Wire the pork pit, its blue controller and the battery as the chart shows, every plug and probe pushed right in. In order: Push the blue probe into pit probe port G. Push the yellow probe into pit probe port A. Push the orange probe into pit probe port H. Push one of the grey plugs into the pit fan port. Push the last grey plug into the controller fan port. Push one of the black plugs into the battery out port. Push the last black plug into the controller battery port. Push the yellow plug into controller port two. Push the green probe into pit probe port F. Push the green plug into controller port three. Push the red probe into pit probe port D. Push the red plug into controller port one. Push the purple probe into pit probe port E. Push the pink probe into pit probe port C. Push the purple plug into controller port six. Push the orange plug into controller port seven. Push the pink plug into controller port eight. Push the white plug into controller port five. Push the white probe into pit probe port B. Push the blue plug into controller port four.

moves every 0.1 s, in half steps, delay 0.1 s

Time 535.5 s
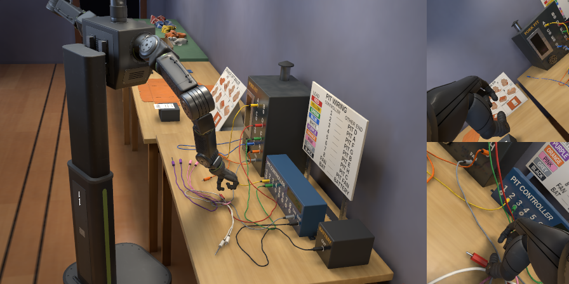C525 R528741651500600500596500528013t515522591i514557592m505536562r491534556l482532550e494632609 L428662820533594507408534479013t514478590i514442592m505463562r492466555l482467550e329591800

R509500464 B507512500
R509500464 B507512499
R505498466 B507511499
R505498469 B506511500
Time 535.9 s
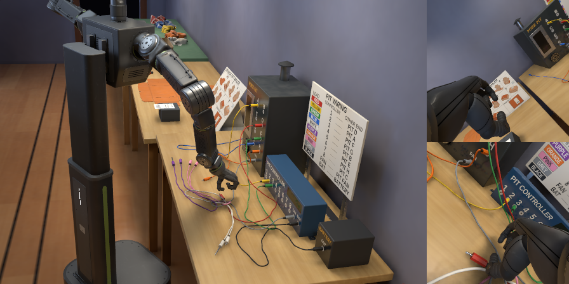C525 R528741651500600500596500528013t515522591i514557592m505536562r491534556l482532550e494630614 L427662825533594507408534479013t514478590i514442592m505463562r492466555l482467550e328591806

R506498471 B505510500
R504500472 B505509500
R504500472 B505508500
R505500474 B505508500
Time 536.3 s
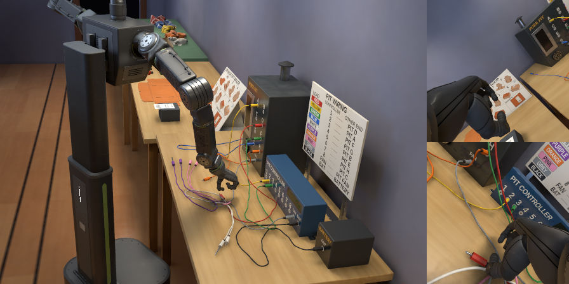C525 R528741651500600500596500528013t515522591i514557592m505536562r491534556l482532550e493628618 L426662829533594507408534479013t514478590i514442592m505463562r492466555l482467550e327591810

R504500479 B504507500
R503500482 B504507500
R501500483 B503506500
R502500485 B503505500
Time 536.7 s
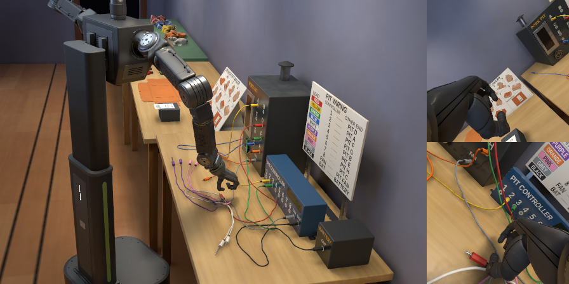C525 R528741651500600500596500528013t515522591i514557592m505536562r491534556l482532550e492628621 L425662833533594507408534479013t514478590i514442592m505463562r492466555l482467550e326591814

R502498487 B502504500
R502500487 B502503500
B501502500
R500500493
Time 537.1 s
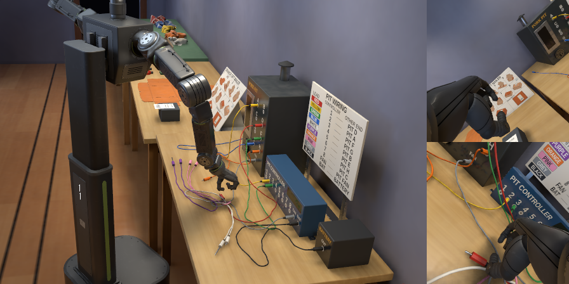C525 R528741650500600500596500528013t515522591i514557592m505536562r491534556l482532550e492627622 L425662834533594507408534479013t514478590i514442592m505463562r492466555l482467550e326591815

hold
hold
hold
hold
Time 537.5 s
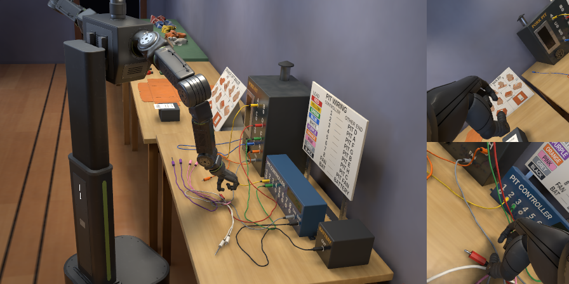C525 R528741650500600500596500528013t515522591i514557592m505536562r491534556l482532550e491627622 L425662834533594507408534479013t514478590i514442592m505463562r492466555l482467550e326591815

R501498497508498502500
R499498491515496505500
R498498489520496506500
R498500489520496506500e442522474
